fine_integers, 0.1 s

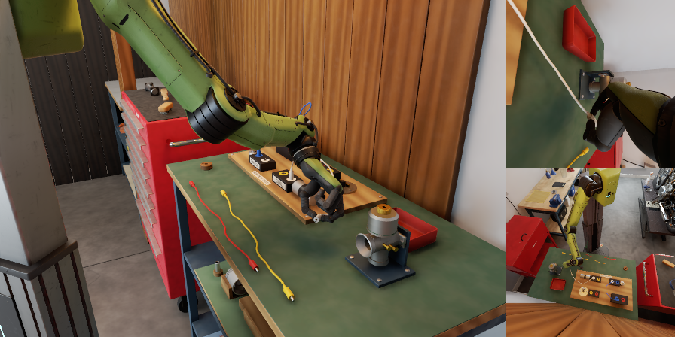R 226 -541 74, -66 10 -75, -4 -99 -10, 2, tips 17 36 106, 18 59 107, 6 45 63, -10 44 55. Base. Camera -526 -704 518, 85 36 -38, 37 -93 -3
22598,-54053,7409,-28417,89,10707,153,1743,3551,10561,1831,5884,10714,643,4524,6260,-1007,4370,5533,0,0,0

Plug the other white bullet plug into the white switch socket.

24785,-55842,8085,-28381,-2434,10706,0,1763,3964,10348,1887,5477,10492,646,4457,6261,-1006,4378,5535,-3,0,0
